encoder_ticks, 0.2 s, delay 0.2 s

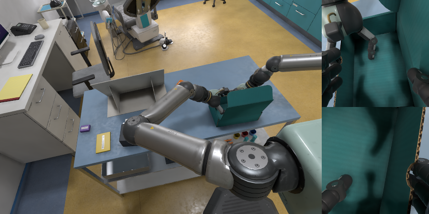R joints 84 27 -106 87 -46 7 134, 570 -5 28, 5 46 -88, 95 24 18, 65, tips 0 -42 145, 23 41 146, 0 40 147, -23 41 146. L joints 76 58 -90 112 -39 15 129, 498 76 138, 7 -76 -64, -95 15 -28, 92, tips 0 55 145, 23 -55 147, 0 -55 147, -23 -55 147. Torso joints 784. Base. Camera -44 410 893, 62 1 -78, -14 -98 -13
3003,2351,846,3036,1526,2123,3576,65,0,-42,145,23,41,146,0,40,147,-23,41,146,2913,2705,1028,3325,1601,2222,3519,92,0,55,145,23,-55,147,0,-55,147,-23,-55,147,784,0,0,2048

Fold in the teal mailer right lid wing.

2984,2357,836,3045,1555,2087,3560,71,0,-47,147,23,39,146,0,40,147,-23,40,146,2914,2704,1028,3322,1599,2225,3520,98,0,60,145,23,-55,147,0,-55,147,-23,-55,147,783,0,0,2048
